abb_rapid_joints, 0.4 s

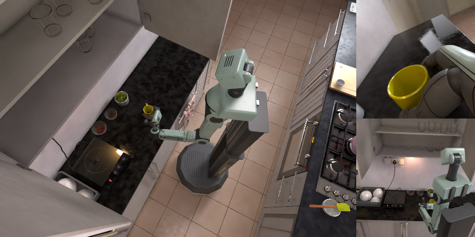R joints 0 -2 89 -66 -76 158, 544 -220 95, 71 -50 -50, -58 -82 0, 68, tips 20 12 149, 27 98 150, 5 100 150, -16 98 145. Torso joints 830. Camera 224 496 1577, 5 -42 -91, -99 -12 0
MoveAbsJ [0.0,-1.8,89.0,-66.4,-76.3,157.8], vmax, fine, tool0;
g_MoveTo 67.8;
Set_thumb [19.8,12.1,148.9];
Set_index [26.6,98.0,149.8];
Set_middle [5.1,100.1,149.6];
Set_ring [-16.4,98.2,145.4];
Set_torso [830.4];

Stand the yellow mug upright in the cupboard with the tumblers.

MoveAbsJ [-3.6,-1.6,102.7,-64.2,-83.6,145.9], vmax, fine, tool0;
g_MoveTo 53.2;
Set_thumb [21.7,44.3,143.8];
Set_index [26.3,78.8,147.1];
Set_middle [5.5,90.8,147.9];
Set_ring [-16.2,93.7,145.3];
